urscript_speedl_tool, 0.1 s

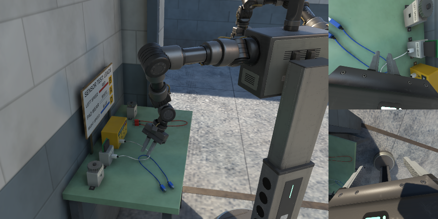R 484 433 1789, 0 100 0, 93 0 36, 110. L -63 764 1111, -43 88 -21, -80 -26 54, 21. Camera 869, 1 44 90, 100 -3 0

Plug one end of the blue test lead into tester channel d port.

speedl(in_tool([0.000, 0.000, 0.000, 0.00, 0.00, 0.00]), a=5) # right
rq_move(0) # right
speedl(in_tool([0.014, -0.144, -0.031, 0.23, 0.30, -1.11]), a=5) # left
rq_move(207) # left
